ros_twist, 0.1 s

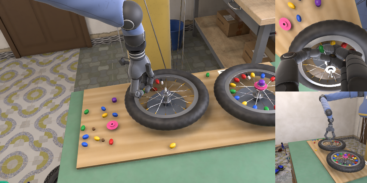R 616 -201 104, 3 1 -100, -74 67 -2, 4, tips 0 -15 159, 15 15 161, -15 8 158. Camera 1359 -313 789, -74 9 -67, 22 97 -11

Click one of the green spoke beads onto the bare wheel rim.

twist: {linear: {x: -0.007, y: -0.003, z: -0.040}, angular: {x: 0.00, y: 0.00, z: 0.00}}
gripper: {position: 0.000}
thumb: {thumb_x: 0.000, thumb_y: 0.000, thumb_z: 0.000}
index: {index_x: 0.000, index_y: 0.000, index_z: 0.000}
middle: {middle_x: 0.000, middle_y: 0.000, middle_z: 0.000}
